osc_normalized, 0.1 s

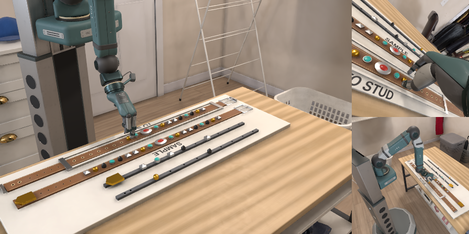R 467 -190 771, 1 0 -100, 89 -46 1, 13, tips 15 27 125, 15 67 126, 6 43 74. Base. Camera 1165 -978 1382, -48 74 -47, 84 55 0

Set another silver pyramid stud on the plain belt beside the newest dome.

[0.076, 0.046, 0.027, 0.017, -0.015, 0.024, 0.72, 0.000, 0.000, 0.000, 0.000, 0.000, 0.000, 0.000, 0.000, 0.000, 0.000, 0.000, 0.000]
